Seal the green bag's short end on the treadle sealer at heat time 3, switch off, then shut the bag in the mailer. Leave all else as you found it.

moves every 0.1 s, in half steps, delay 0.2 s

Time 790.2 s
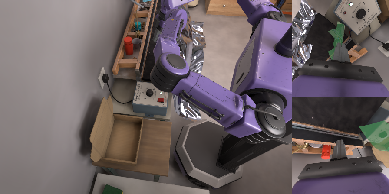C556 R510667456469594486527495404000e607600480 L515657412481598504410485459002e510591326

R524516435502548478500 L472486399505452490500
R525516437505546479500 L472488399505452490500e489482399
R527516436505546479500 L473488401505452490500e494486400
R527516436503546480500 L473488401505452490500e497492398
R527516436503548480500 L473488401505452490500e503492396
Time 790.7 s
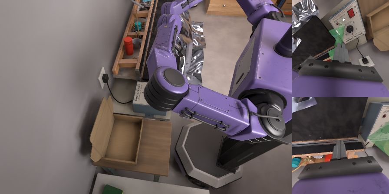C556 R514670444479598495498495400000e601594476 L510653395486599504425492435002e508587311

R526516439503546480500 L474488405505454490500e507496401
R519512454503534486500 L482492430503466492500
hold
hold
hold
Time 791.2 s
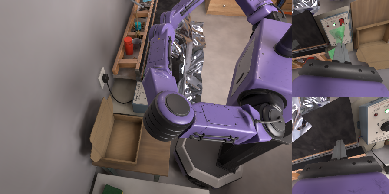C556 R518673432492600502468499405000e592588469 L505651377492600504447499415002e508586291

R502500499
hold
hold
hold
hold
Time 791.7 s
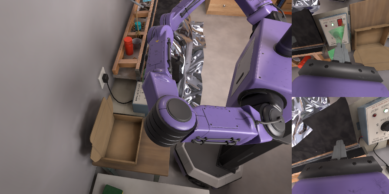C556 R519673431493600503465500406000e591587468 L504651375493600504450500413002e508586290

hold
hold
B500500502
B500500511
B500500526
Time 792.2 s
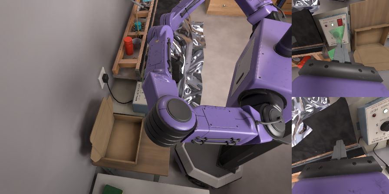C556 R519673431493600503465500406000e591587468 L504651375493600504450500413002e508586290

R499500498 L499500496 B500500542
B500500555
R498500494 L500500494502498499500 B500500565
R499500496 B500500570
B500500571
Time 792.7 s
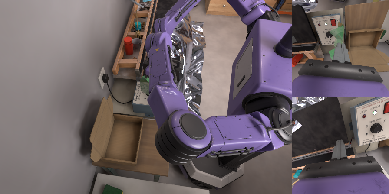C556 R510673420493600502476500403000e577587465 L502651362492600503460500408002e515586278

B500500568
B500500563
B500500553
B500500539
B500500523
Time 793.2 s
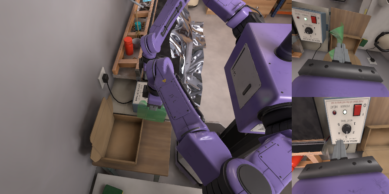C556 R496673390492600500501500400000e549587451 L502651333492600502486501401002e537586254

R500500504 L500500504498500501500
R500500506
hold
hold
hold
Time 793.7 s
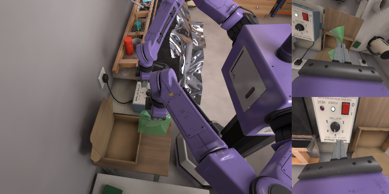C556 R493673380492600500509500400000e541587445 L504651324491600501494500400002e544586248

hold
hold
hold
hold
hold
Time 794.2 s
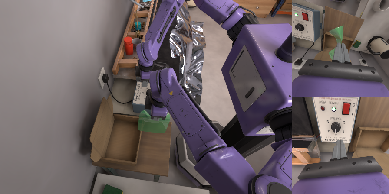C556 R493673381492600499509500400000e541587445 L504651324491600500493500400002e544586248

hold
hold
hold
hold
hold
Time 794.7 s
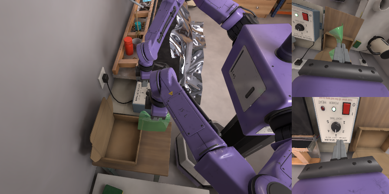C556 R493673381492600499509500400000e541587445 L504651324491600500493500400002e544586248

hold
R534518489501504497500 L460512485501502502500
R571536477500508494500 L419526473500506506500
R599552468501510491500e494498490 L386536460501508508500e479544502
R609558465501510491500e491502486 L371542455502510510500e476550505
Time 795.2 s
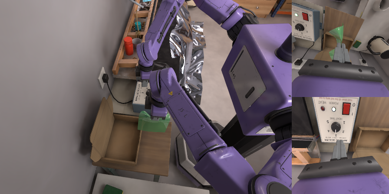C556 R494674381493600500508500400000e541587445 L503651324491600501493500400002e544586248

R610560464501512491500e486506480 L369544454502508510500e474554510
R604562469499510492500 L373550454502508510500e473552514
R577566477499508492500 L386562454499508509500e474554516
R546568487 L403576454499506509500e479556512
R521562494 L428592457e482558509
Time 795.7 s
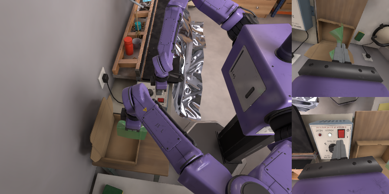C556 R513684374498600500501500400000e539587442 L479659316486599502488501401002e539595250

R508550499 L448604464e487560505
R504532499 L469608480
R500514500 L483610496
R496490501 L492610514
R493466505500500500500 L496606527
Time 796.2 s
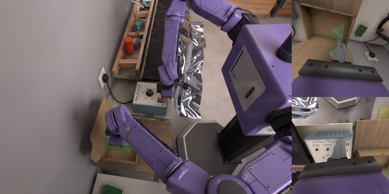C556 R519695372500600500499500400000e536591439 L465678309483599502485500401002e535608253

R485438510499498503500 L499596543e484546536
R478416515500494506500e534460532 L504584556e480546544
R466408522500490511500e539462541 L507578564
R457410527501488513500e542468542 L508574570
R462432523499490509500 L506570573
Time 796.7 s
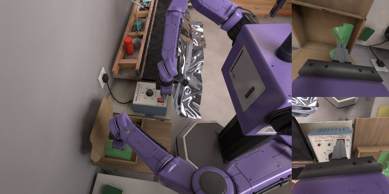C556 R517688373499600500500500400000e538587441 L464696314483599502485500401002e532615259

L505564573
L506554571
R496494501 L507548568
L507542568
L505540564e496534562
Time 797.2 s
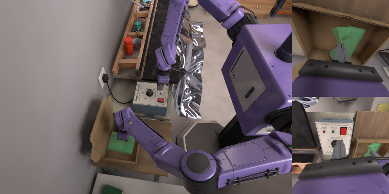C556 R512676377494600499506500400000e544583447 L466710329483599502485500401002e528623273

L503528548
L503516529502500499528
hold
L501502504
hold
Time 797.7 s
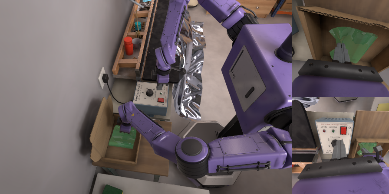C556 R511676377494600499506500400000e544583447 L467716339483598502485500401013e528628281

hold
hold
hold
hold
R479474508499488509540 L501456497
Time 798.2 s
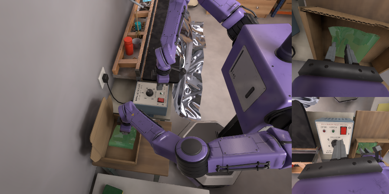C556 R511676377494600499506500400000e544583447 L467716339483599503485500401030e528628281

R455450517496476519540 L503414492500500500528
R433434520495466526540 L505378485499504503500e498432449
R418432514494464528519e525508537 L505368474500508504500
R397442499494464528500e505516518 L504372454502518506500
R380456482493464526500e486522497 L499380432504526509500
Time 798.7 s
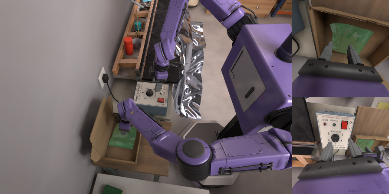C556 R506670379487599497516499401049e547582450 L467707338483598503485500401058e528622277

R369472467493468522500e467526476 L499390415505536513500
R365484455493470520500e454532460 L498398405506540515500
R365492451492472518500e449536451 L495402399506544515500
R365496449492474518500e446540444 L488406397506544515500
R364498447492474518500e446546437 L474412399506546515500
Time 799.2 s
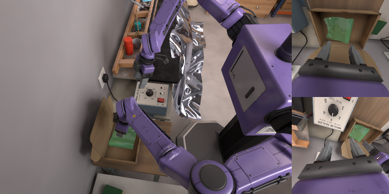C556 R484662376473595488538499408058e544586450 L467684326477597509468501405058e532611258

R371498449492476518500e450548438 L457424399508546514500
R406500461494482513500 L437438402508546514500
R446500476 L418450405509544512500
L405460410509544512500
L405466419508540510500
